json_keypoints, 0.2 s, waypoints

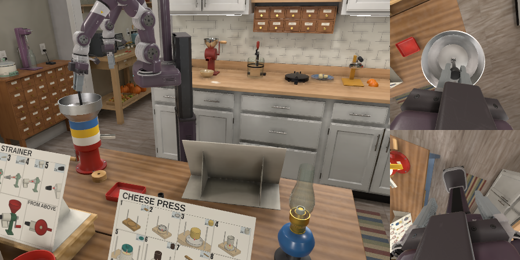R 281 -36 1226, 0 0 -100, 0 -100 0, 94. L 411 373 1206, 21 11 -97, 50 -87 1, 23. Base. Camera 109 1822 1588, -16 -90 -40, -98 18 -1
{"right": {"points": [281.0, -35.6, 1346.0, 280.8, 21.4, 1226.0, 280.8, -92.6, 1226.0]}, "left": {"points": [385.8, 360.0, 1322.6, 421.9, 354.8, 1206.3, 400.7, 391.8, 1205.9]}, "base": [0.0, 0.0, 0.000]}

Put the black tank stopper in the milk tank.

{"right": {"points": [281.0, -35.9, 1346.0, 280.8, 21.2, 1226.0, 280.8, -92.8, 1226.0]}, "left": {"points": [386.7, 360.5, 1317.5, 417.2, 365.2, 1201.1, 407.2, 382.6, 1200.9]}, "base": [-0.1, 0.0, 0.000]}
